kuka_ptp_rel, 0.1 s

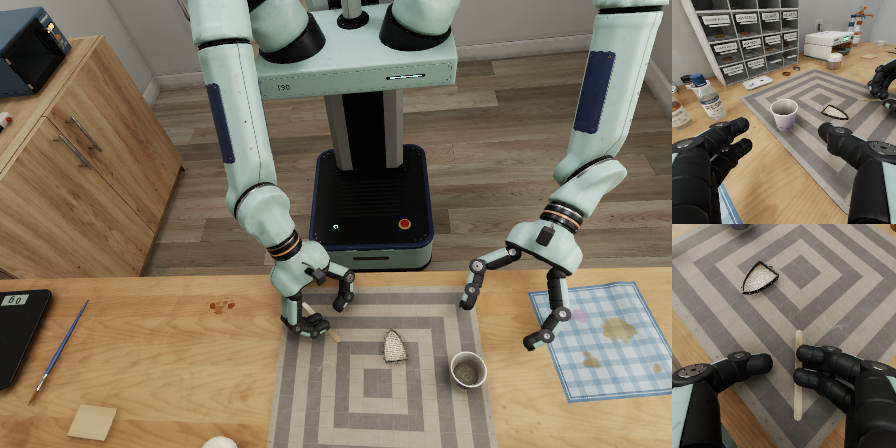R joints -21 66 -25 84 51 25 -3, 755 -39 16, 34 33 -88, 70 -71 1, 25, tips 0 -25 158, 15 23 160, -15 22 159. L joints 20 55 -5 93 90 49 -81, 787 260 86, 72 -54 -44, -60 -80 0, 89, tips 0 57 177, 15 -55 178, -15 -55 178. Torso joints 532. Camera 1044 85 744, -57 -14 -81, -5 99 -14

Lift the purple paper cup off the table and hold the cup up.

R: PTP_REL {A1 -0.50, A2 -0.47, A3 -0.40, A4 0.28, A5 -0.31, A6 0.36, A7 0.38}
R: GRIP(27.2)
R: SET_middle({middle_x 0.0, middle_y 1.6, middle_z 0.8})
L: PTP_REL {A1 0.02, A2 -0.04, A3 0.01, A4 0.07, A5 0.02, A6 0.02, A7 -0.06}
